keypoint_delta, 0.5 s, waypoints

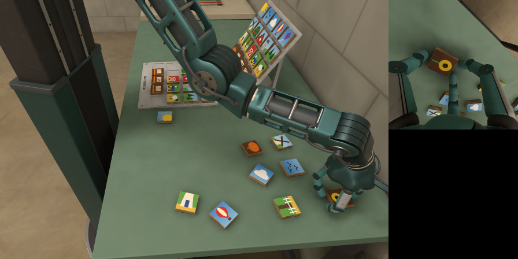R 342 541 325, 0 100 -1, -98 0 -17, 53, tips 0 -64 153, 17 10 153, -17 10 153. Base. Camera 1378, 1 69 72, 100 -1 0

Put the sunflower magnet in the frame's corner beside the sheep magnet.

R500500500491500498509500502t500514501i500500500m499501500
